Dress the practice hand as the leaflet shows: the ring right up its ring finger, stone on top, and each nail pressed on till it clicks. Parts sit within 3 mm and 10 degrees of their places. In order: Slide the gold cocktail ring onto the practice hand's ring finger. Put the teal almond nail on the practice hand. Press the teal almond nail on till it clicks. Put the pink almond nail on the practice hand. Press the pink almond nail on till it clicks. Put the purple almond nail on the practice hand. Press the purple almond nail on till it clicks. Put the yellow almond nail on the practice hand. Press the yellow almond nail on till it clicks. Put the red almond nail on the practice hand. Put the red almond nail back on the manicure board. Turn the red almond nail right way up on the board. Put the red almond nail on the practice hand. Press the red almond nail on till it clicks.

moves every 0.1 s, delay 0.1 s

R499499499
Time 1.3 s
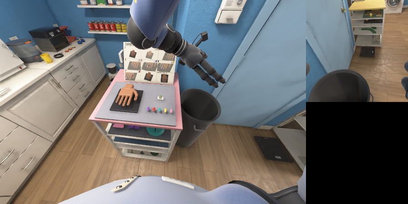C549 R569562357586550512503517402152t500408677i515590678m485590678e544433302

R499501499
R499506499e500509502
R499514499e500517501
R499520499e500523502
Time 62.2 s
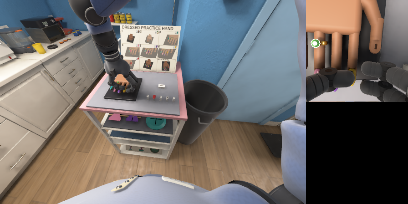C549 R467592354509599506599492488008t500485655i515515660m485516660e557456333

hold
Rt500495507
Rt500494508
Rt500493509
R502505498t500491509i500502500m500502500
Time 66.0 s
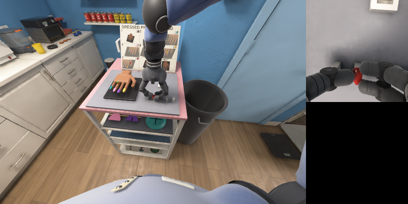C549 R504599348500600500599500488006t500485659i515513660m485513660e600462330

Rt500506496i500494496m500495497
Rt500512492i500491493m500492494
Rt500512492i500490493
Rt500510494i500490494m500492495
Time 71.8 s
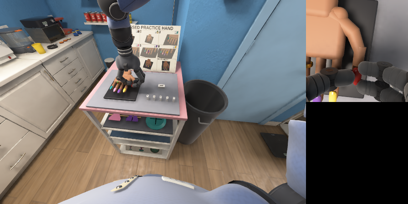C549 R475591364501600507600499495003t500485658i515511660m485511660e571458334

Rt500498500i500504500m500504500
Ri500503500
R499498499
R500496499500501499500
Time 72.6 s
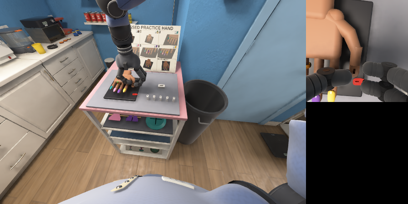C549 R476590364505600506600496491013t500481658i515517660m485517660e569457333

R499507499
R498507499500500499500
R498506499
R498506499
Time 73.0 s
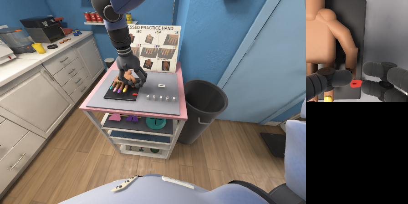C549 R477592364509599506599492487013t500482657i515517660m485517660e565458334

Rt500498502
Rt500498503
Rt500497503
Rt500497504
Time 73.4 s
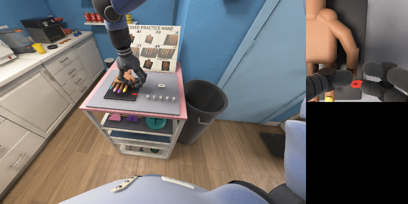C549 R477592364508600506599493487011t500483657i515517660m485517660e566458335

Rt500496504
R500506498
R500508498t500495504
R500509499
Rt500494505
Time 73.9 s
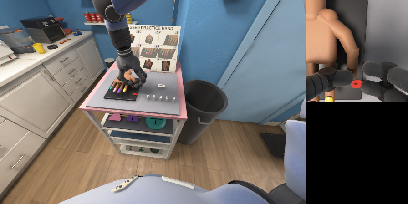C549 R477592364507600506599494487011t500483657i515517660m485517660e566458335

hold
hold
R500501498498500500500t500493505
R501492498496500503500t500493506
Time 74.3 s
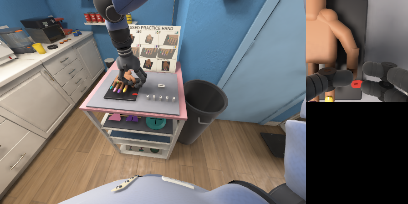C548 R477592364507600506599494487012t500483657i515517660m485517660e567459335

R500486498496500504500t500493505
R500483498497500504500t500499501
R499488498498499502500t500503497
Rt500505496
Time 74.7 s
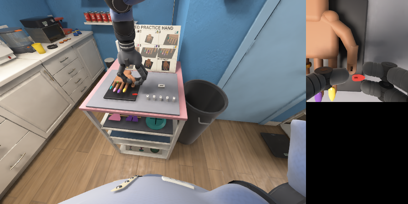C549 R477587363500600501599500488018t500476662i515517660m485517660e575459334

hold
hold
hold
hold
hold
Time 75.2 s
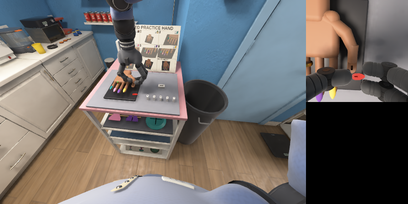C549 R477587363500600500599500488014t500481659i515517660m485517660e576459334

hold
hold
R499499497500508500500t500496500i500505500m500505500e501502501
R499499496500516500500
R500499496500518500500i500504500
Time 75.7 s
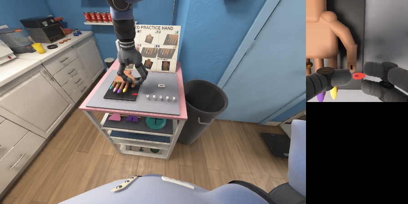C549 R477586363500600500599500484015t500480659i515518660m485518660e576459334

R500500496500518500500
R499500495500519500500
R498499495500519500500e501504504
R498499496500518500500
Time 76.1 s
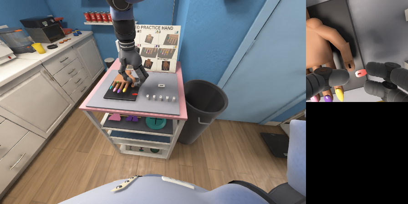C549 R477587361500600500588500453022t500477659i515522660m485522660e578461336

R499499496500518500500
R500499496500518500500
R499499496500518500500
R499500496500518500500
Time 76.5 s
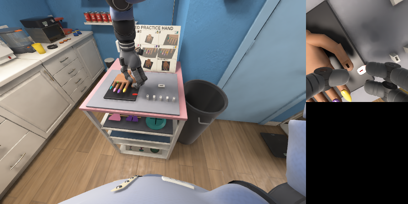C549 R477587360500600500572500431022t500477659i515522660m485522660e579463337

R499500496500518499500
R499499496500518500500e500503502
R498499496500518500500
R499499496500518500500
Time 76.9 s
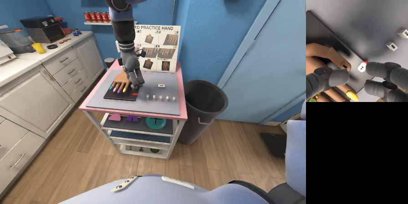C549 R477587359500600500551500414022t500477659i515522660m485522660e579465338

R499500496500518500500
R499501496500519500500
R499501496500519500500
R499500496500518500500
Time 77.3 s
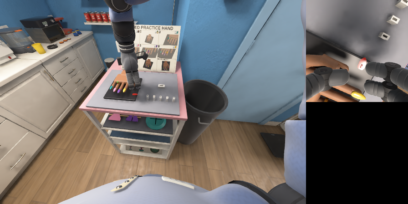C549 R477587358500600500528500404022t500477659i515522660m485522660e580467340

R499499496500518500500e500504503
R499500496500518499500e500503502
R499501496500518499500e500505504
R499501496500518500500e502507505
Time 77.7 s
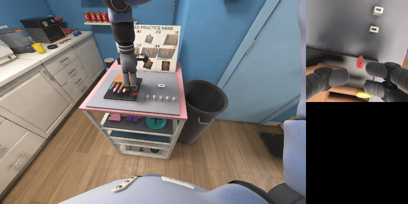C549 R477587356500600500497500400022t500477659i515522660m485522660e581468341

R498500496500518500500e502506504
R499501496500518500500e502506504
R499501496500518500500
R499501497500518500500
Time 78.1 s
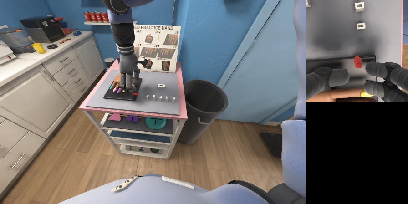C549 R477588355500600500470500405022t500477659i515522660m485522660e581471343

R499501497500517500500
R499500497500510500500
hold
hold
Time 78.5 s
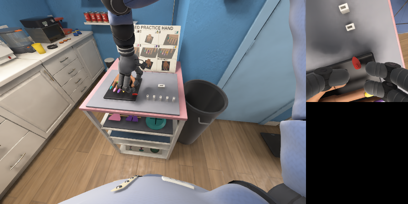C549 R477589354500600500452500412022t500477659i515522660m485522660e582473344

R499499499500500500500
hold
R499500499
R499507499
R499514499
R500519500500499500500e497510507
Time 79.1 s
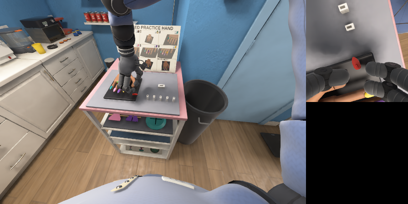C549 R477589354500600500452500412022t500477659i515522660m485522660e582474345

R500520500
R499518499500499500500
R497514500
R497509500
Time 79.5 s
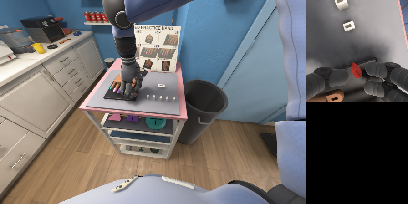C549 R477598354500600500453500412022t500477659i515522660m485522660e580478348

R498506499
hold
hold
hold
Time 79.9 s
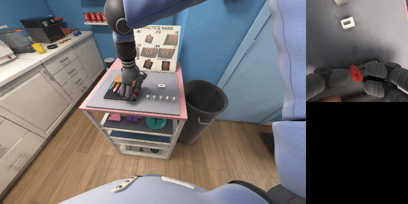C549 R477602354500600500453500412022t500477659i515522660m485522660e579480350

R500500499
R501500499
hold
R500500499
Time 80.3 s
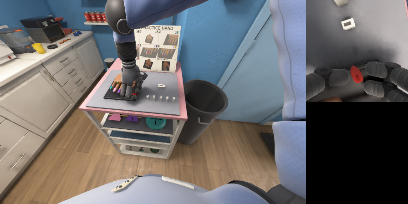C549 R477602354500600500453500412022t500477659i515522660m485522660e580480350

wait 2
Rt500506500i500495500m500495500
hold
Rt500506500
Ri500495500m500495500
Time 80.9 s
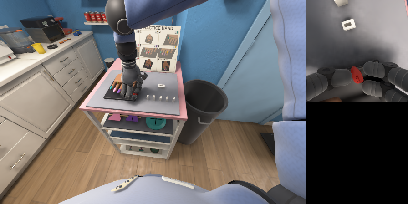C549 R477602354500600500453500412015t500481658i515519660m485519660e580480350

Rt500502500i500495500m500495500
Rt500497500m500501500
Ri500495500m500501500
R499500499i500495500
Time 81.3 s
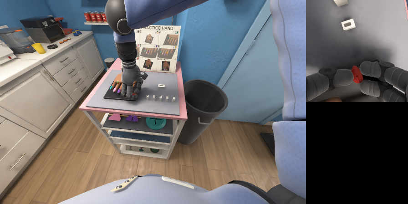C549 R477602354500600500453500412009t500483658i515513660m485516660e580480350

hold
Rt500501500i500501500
Rt500503499i500500499m500498499
Rt500504499i500499499m500497499
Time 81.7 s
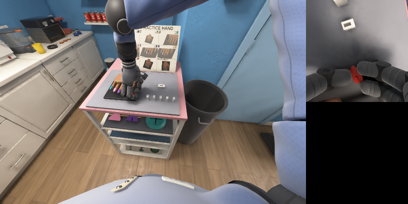C549 R477602354500600500453500412009t500481658i515510660m485516660e580480350

hold
Ri500499500
hold
Ri500499500
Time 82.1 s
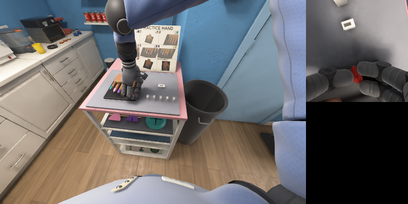C549 R477602354500600500453500412006t500483658i515509659m485515659e580480350

Rt500503499
R499498499
R499495499
R501490499i500498500m500498500
R503485498
